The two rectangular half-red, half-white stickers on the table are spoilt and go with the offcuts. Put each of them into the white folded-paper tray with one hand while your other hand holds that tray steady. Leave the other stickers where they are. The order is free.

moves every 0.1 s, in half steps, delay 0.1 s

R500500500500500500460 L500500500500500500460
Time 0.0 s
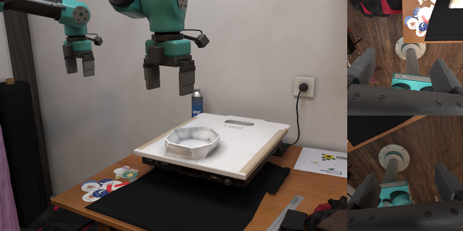C517 R496544442501600500573500431094 L418551546500600500572500431094

R505508510502498501460 L503512497501504498460
R514518526504496499460 L506532494501510496460
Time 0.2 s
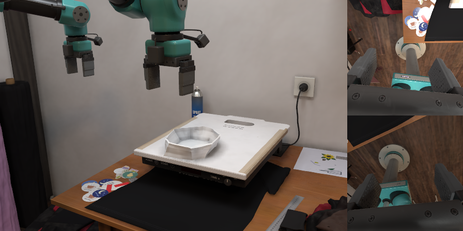C517 R496544442501600501573500431089 L418551546500600500572500431086

R523532547509496499460 L510558489501518496460
R529542562511494500460 L512578483502524494460
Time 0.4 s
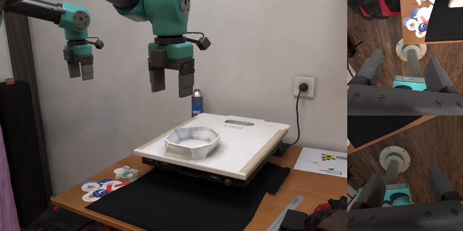C517 R498546446501600503574501433071 L419555545501600500568499427068

R537552575513492500464 L516594480503528491462
R539554580515490499500 L516600480504532489500
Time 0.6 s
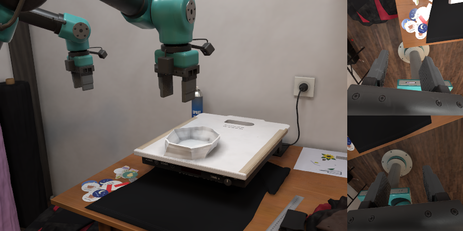C517 R502552454501600507576504435053 L421565543504600501561498421050

R539558585518490498500 L518604479503532491500
R541560587518490498500 L519606477503532491500
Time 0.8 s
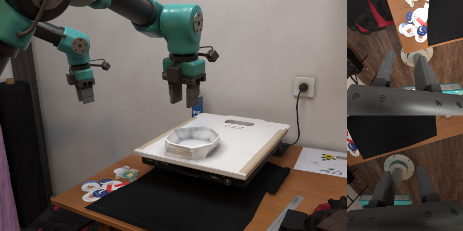C517 R506558463501599513578508438035 L423577541508600502550497414032

R542558583517490500500 L519604477503532491500
R541558585517490500500 L519604477503534491500
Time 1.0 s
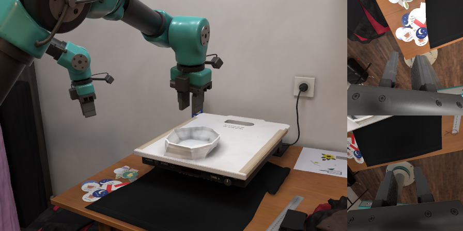C517 R510564472500598519581511442030 L425588538512599502539497408026

R543558588518490498500 L519606477504534489500
R541558585516492497500 L516604478504532489500
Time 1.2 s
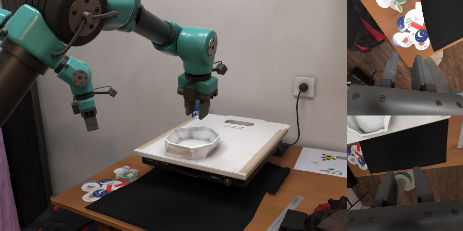C517 R515571482499597525583515446030 L427600536516599501526497404026

R541558585515492499500 L519604477503532491500
R541558587517490500500 L519608477503534491500
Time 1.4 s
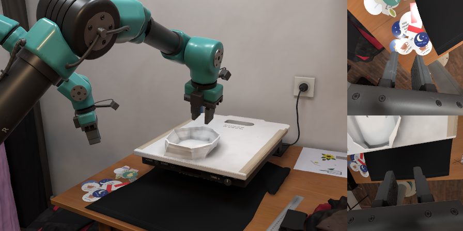C517 R520577491499595530584517449030 L429611533520598500514497401026

R539554580517490500500 L516598478503530491500
R532546569513492498500 L513582481503526491500
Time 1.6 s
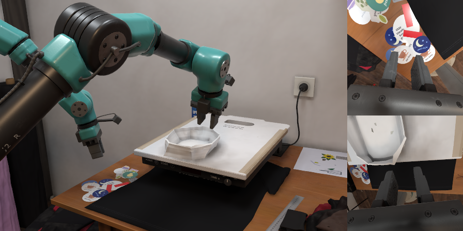C517 R524584500498593536586520454030 L431623531523597499502498400026

R525534554511494498500 L512564485503520492500
R517522536509496499500 L506544489501514496500
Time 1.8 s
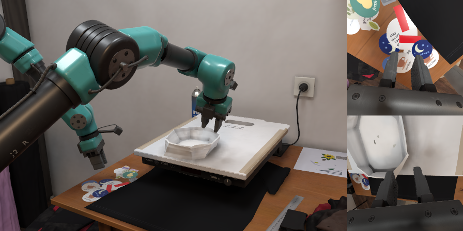C517 R527589507497592540588522457030 L432632528526597497492500400026

R510512519 L502524494501508498500
R504506508 L501510498
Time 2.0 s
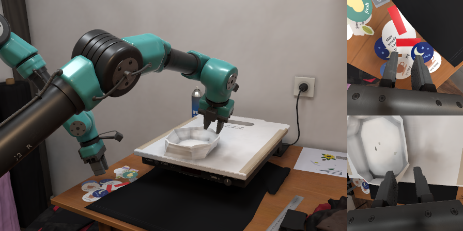C517 R529591510497590542588523459030 L433636527527596497488500401026

hold
hold
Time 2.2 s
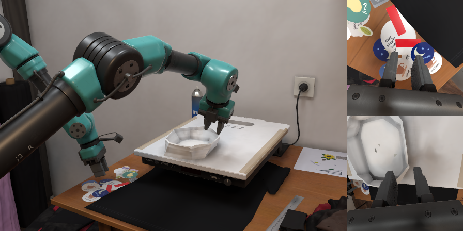C517 R529591511497590543588523459030 L433636527527596497487500401026

R501500503 L502500501500498500500
R506508517503500499500 L504502501500492500500
R514518537503500497500 L508506503500486500500
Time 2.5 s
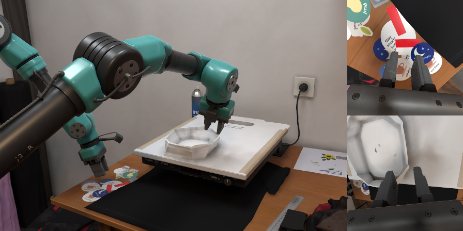C517 R529591511497590543588523459030 L433636527527596497488500401026

R521530552505500498500 L512510502500478500500
R524536562507500498500 L515514501500470500500
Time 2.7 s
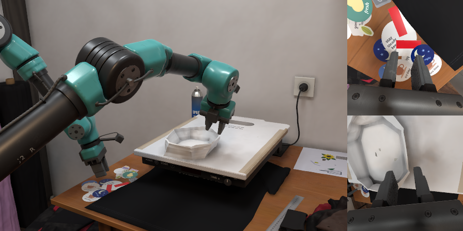C517 R531593515498590544589522459030 L434637528527596498493500400026

R516540549505500498500 L515514499500468500500
R506540530 L517514500499468497500
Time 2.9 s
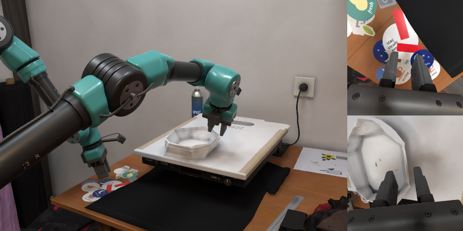C517 R534597521498589546589523460030 L435638528527596501504500400026

R502532518 L516514502499466497500
R498526512500502500497 L514518503500464500500
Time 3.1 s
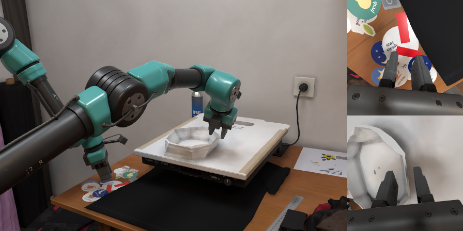C517 R534601525499588547589522460030 L437640528527596504516500401026

R499512504 L512520502500470500500
L513526500501480498500
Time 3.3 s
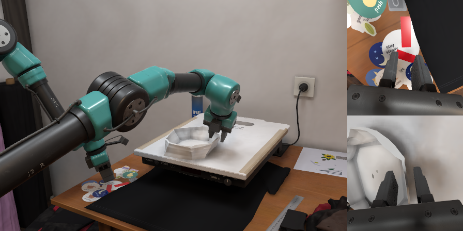C517 R534604526499588547589522459030 L439642528526596508529500404026

R500502500500500500497 L508524501501488498500
L504518501
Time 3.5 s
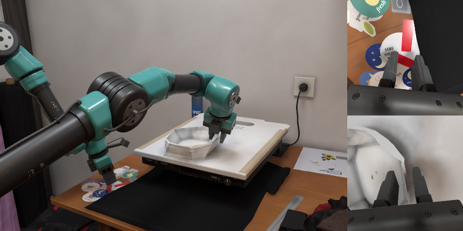C517 R534605526499588547589522459027 L440645528526596510537500407026

R500500500500500500497 L502510501
L500504500
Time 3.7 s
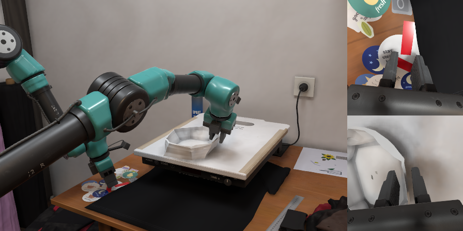C517 R534605526499588547589522459024 L441647528526596511539500408026

R500500500500500500497
hold
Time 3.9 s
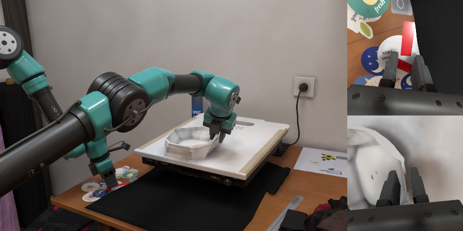C517 R534605526499588547589522459021 L441647528526596511539500408026

R500500500500500500497
hold
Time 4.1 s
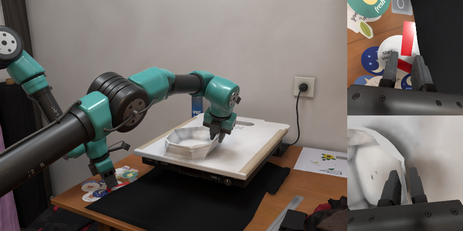C517 R534605526499588547589522459018 L441647528526596511539500408026

R500500500500500500497
hold
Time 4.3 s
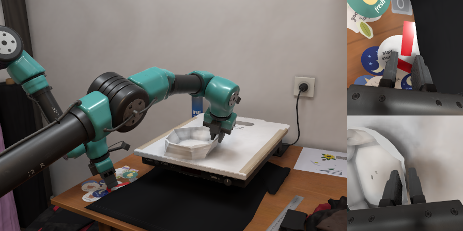C517 R534605526499588547589522459015 L441647528526596511539500408026

R500500500500500500497
hold
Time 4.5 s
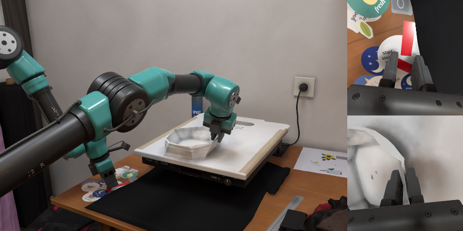C517 R534605526499588547589522459012 L441647528526596511539500408026

R500500500500500500497
hold
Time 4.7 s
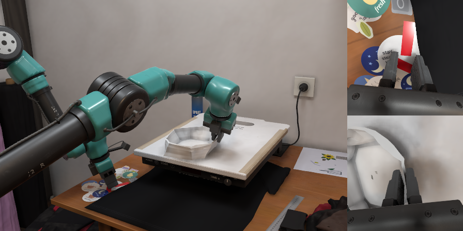C517 R534605526499588547589522459009 L441647528526596511539500408026

R500500500500500500497
hold
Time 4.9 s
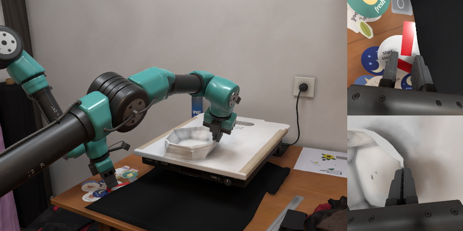C517 R534605526499588547589522459002 L441647528526596511539500408026

hold
R500500500500500500507 L500504500
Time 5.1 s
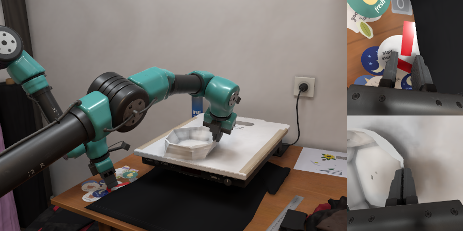C517 R534605526499588547589522459002 L441647528526596511539500408026

L500510500
L500512500
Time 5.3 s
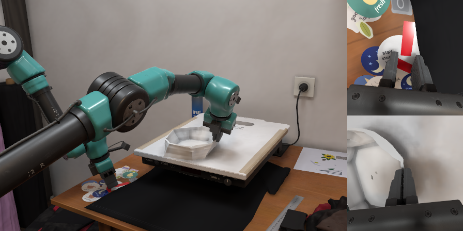C517 R534605526499588547589522459002 L441647528526596511539500408026

L500514500
L500518500
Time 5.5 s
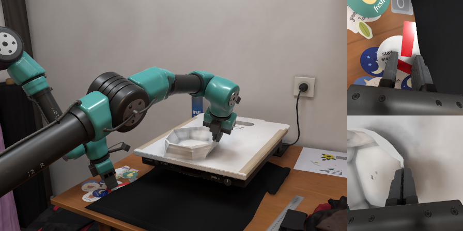C517 R534605526499588547589522459002 L441648528526596511539500408026

L500520500
L500522500
hold
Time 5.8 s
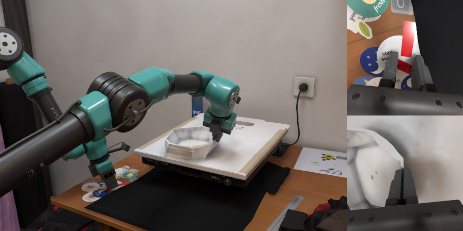C517 R534605526499588547589522459002 L440648528526596511539500408026

hold
L500522500499500502490
L500522500499500502490
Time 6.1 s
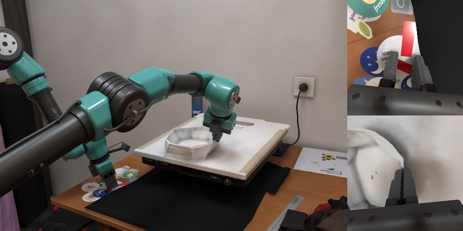C517 R534605526499588547589522459002 L440648528526596511539500408026

L500522500500500500490
L499524504500500500491
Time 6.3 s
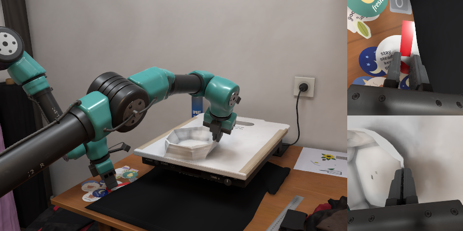C517 R534605526499588547589522459002 L441648527526596511539500408018

L499524504500500500492
L499524504500500500494
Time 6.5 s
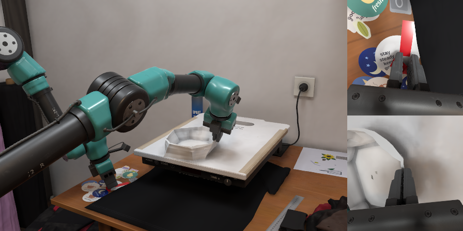C517 R534605526499588547589522459002 L441648527526596510539499408012

L499522504
hold
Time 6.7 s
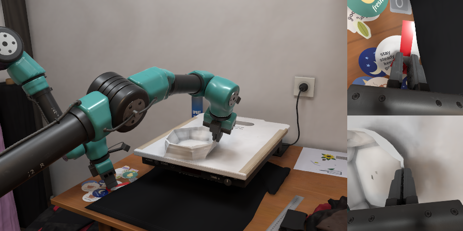C517 R534605526499588547589522459002 L441648528526596510539499408012

hold
hold
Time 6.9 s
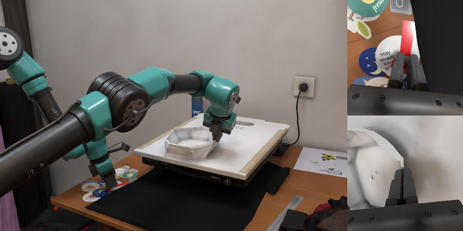C517 R534605526499588547589522459002 L441648528526596510539499408006

L499524502
hold
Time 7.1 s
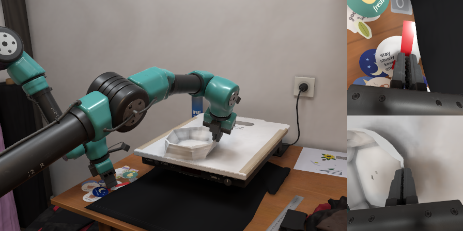C517 R534605526499588547589522459002 L441648528526596510539499408006

hold
L499524502501500503507
hold
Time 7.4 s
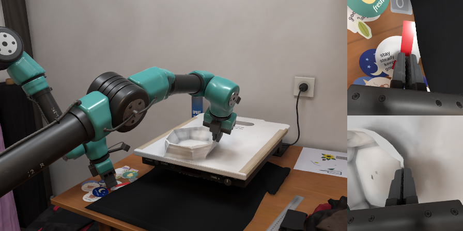C517 R534605526499588547589522459002 L441648528526596510539499408006

hold
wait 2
L500500500500500500500
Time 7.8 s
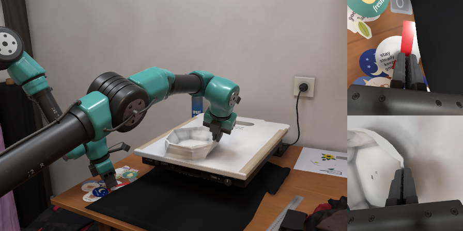C517 R534605526499588547589522459002 L441648528526596511539500408006

L499498502
L502494507500500500507
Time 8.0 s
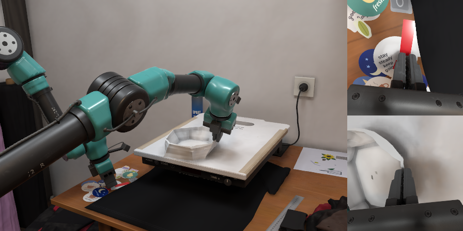C517 R534605526499588547589522459002 L440648527526596510539500408003

L505484510
L510468514500500500507
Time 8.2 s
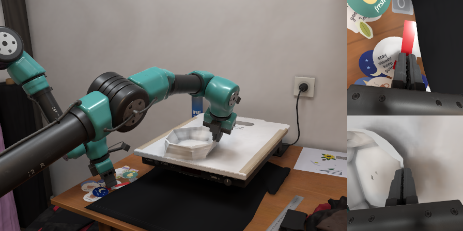C517 R534605526499589547589522459002 L440648528526596510539500408002

L512462519
L512462519
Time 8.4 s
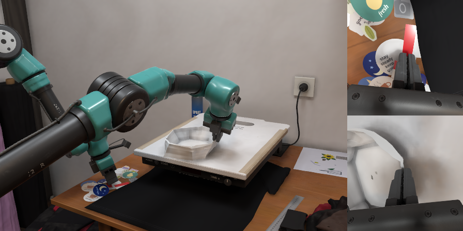C517 R534605526499589547589522459002 L441644530526596510539499408002

L510470514
L505482508
